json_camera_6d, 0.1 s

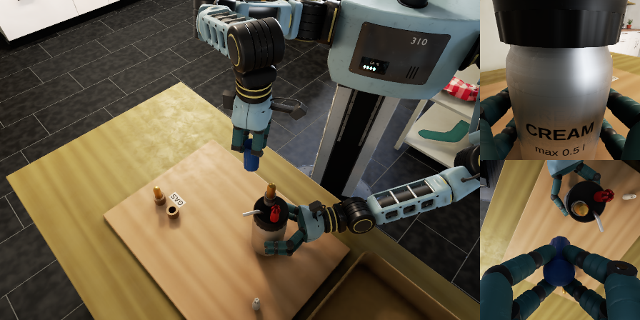R 23 -28 641, 1 62 78, -28 75 -60, 5, tips 19 -11 130, 19 10 130, -19 9 130, -19 -11 130. L 65 168 781, -99 16 0, -12 -78 62, 70, tips 19 42 131, 19 -44 131, -19 -45 131, -19 43 131. Base. Camera 793, 0 -63 -78
{"right": {"position": [0.023, -0.028, 0.641], "rotation": [0.960, 0.215, -0.178, -0.279, 0.752, -0.597], "gripper": 0.005, "thumb": [0.019, -0.011, 0.130], "index": [0.019, 0.010, 0.130], "middle": [-0.019, 0.009, 0.130], "ring": [-0.019, -0.011, 0.130]}, "left": {"position": [0.065, 0.168, 0.781], "rotation": [-0.101, -0.610, -0.786, -0.122, -0.776, 0.618], "gripper": 0.070, "thumb": [0.019, 0.042, 0.131], "index": [0.019, -0.044, 0.131], "middle": [-0.019, -0.045, 0.131], "ring": [-0.019, 0.043, 0.131]}, "base": [0.000, 0.000, 0.000]}

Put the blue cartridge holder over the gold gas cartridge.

{"right": {"position": [0.054, -0.016, 0.600], "rotation": [1.000, 0.009, -0.010, -0.013, 0.778, -0.628], "gripper": 0.000, "thumb": [0.019, -0.005, 0.127], "index": [0.019, -0.003, 0.124], "middle": [-0.019, -0.004, 0.124], "ring": [-0.019, 0.004, 0.123]}, "left": {"position": [0.066, 0.168, 0.781], "rotation": [-0.100, -0.607, -0.788, -0.122, -0.779, 0.616], "gripper": 0.055, "thumb": [0.019, 0.014, 0.127], "index": [0.018, 0.000, 0.120], "middle": [-0.020, -0.002, 0.121], "ring": [-0.020, 0.000, 0.120]}, "base": [0.000, 0.000, 0.000]}
